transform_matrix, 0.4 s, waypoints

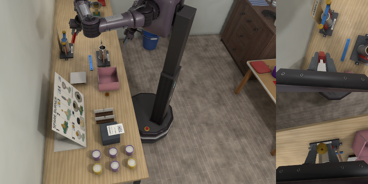R 331 -35 963, 31 24 -92, -56 83 2, 28. L 575 261 1128, 43 4 -90, -58 -76 -30, 18. Base. Camera -367 1247 2105, 24 -59 -77, -88 -47 9
right matrix: -0.767 -0.563 0.308 0.331 -0.511 0.826 0.237 -0.035 -0.388 0.024 -0.921 0.963; gripper: 0.028
left matrix: 0.695 -0.576 0.430 0.575 -0.651 -0.759 0.035 0.261 0.306 -0.304 -0.902 1.128; gripper: 0.018
base: 0.000 0.000 0.000

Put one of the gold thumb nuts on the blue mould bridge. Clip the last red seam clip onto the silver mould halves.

right matrix: -0.766 -0.563 0.310 0.331 -0.511 0.826 0.236 -0.035 -0.389 0.022 -0.921 0.963; gripper: 0.018
left matrix: 0.695 -0.576 0.431 0.574 -0.650 -0.759 0.034 0.262 0.308 -0.304 -0.902 1.129; gripper: 0.000
base: 0.010 -0.011 0.000
